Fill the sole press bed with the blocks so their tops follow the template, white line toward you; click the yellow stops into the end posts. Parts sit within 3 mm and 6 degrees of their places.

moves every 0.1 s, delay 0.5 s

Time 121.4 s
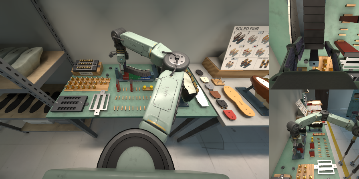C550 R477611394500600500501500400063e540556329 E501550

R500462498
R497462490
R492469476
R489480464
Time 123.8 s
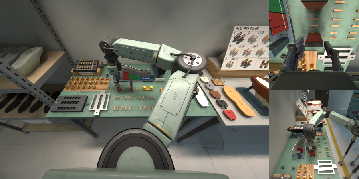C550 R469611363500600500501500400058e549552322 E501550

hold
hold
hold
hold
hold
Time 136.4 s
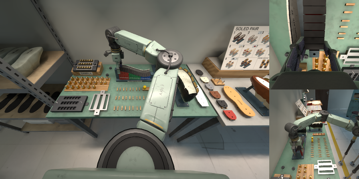C550 R470609394500600500501500400050e534555331 E501550

R500499500
R500490500
R500478499
R502465499
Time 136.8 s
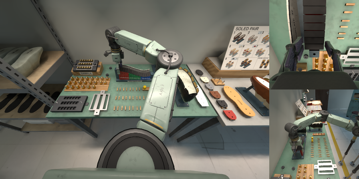C550 R470609394500600500501500400063e534555331 E501550

R506459497500500500479
R520472488
R535490478
R543504475
R544509474
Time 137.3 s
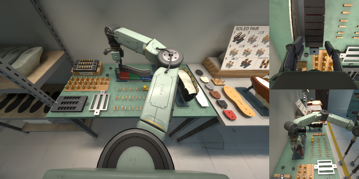C550 R470604394500600500501500400063e534553331 E501550

R542512474
R542515474
R542518474
R540519476
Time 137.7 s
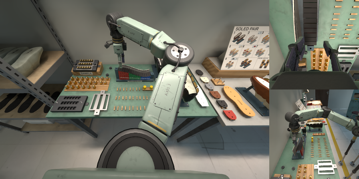C550 R478593389500600500502500400051e541547326 E501550

R539523477
R536526478
R528527483
R520526488
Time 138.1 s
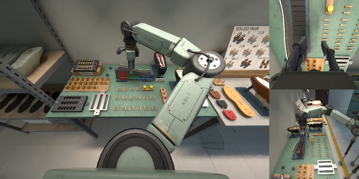C550 R497597378500600501501501400042e560549313 E501550

R511522493
R504514497
R501507499
hold
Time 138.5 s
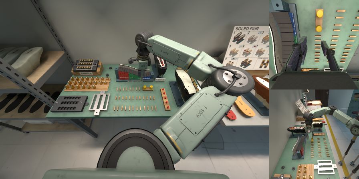C550 R513607368500600501501501400042e573554300 E501550

hold
hold
R499508500
R499517500500500500495
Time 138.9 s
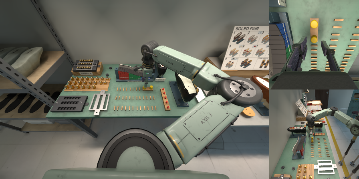C550 R519616364500600500502500400042e577559295 E501550

R500519501
R500515501
R500509500
R500504500
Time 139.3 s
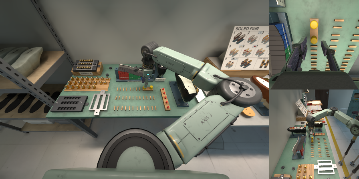C550 R519617364500600500501500400042e578559295 E501550

hold
hold
R500500500500500500475
hold
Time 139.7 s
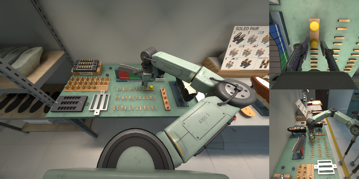C550 R519625364500600500501500400037e578562296 E501550

hold
hold
hold
hold
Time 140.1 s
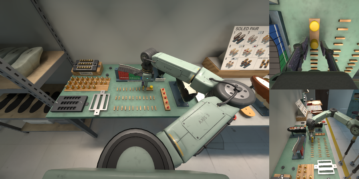C550 R519625364500600500501500400037e578563296 E501550

hold
hold
R500498500
R500490500
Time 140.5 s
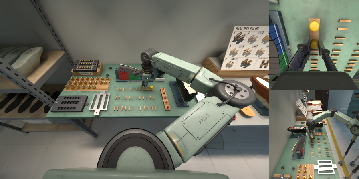C550 R519625364500600500501500400022e578563296 E501550

R499480500
R491469504
R483462509
R474464514
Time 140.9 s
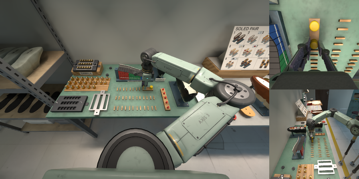C550 R519625364500600500501500400021e578563296 E501550

R468469518
R465475519
R463477520
R462478521
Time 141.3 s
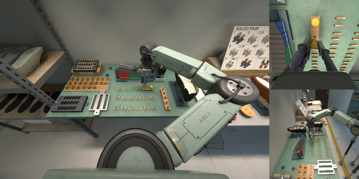C550 R517615366500600500501500400021e577559296 E501550

R461480521
R460483522
R460484522
R460486522
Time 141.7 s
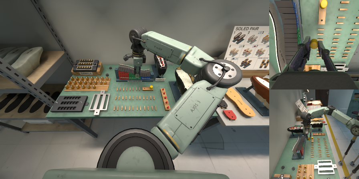C550 R504603372500600500501500400021e566551307 E501550

R460487522
R465492519
R470495517
R480500512
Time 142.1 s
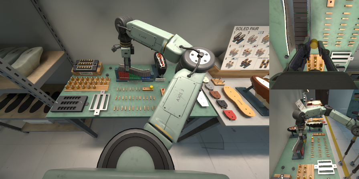C550 R485593382500600499501499400021e551547319 E501550

R488504506
R495504502
R499501501
hold
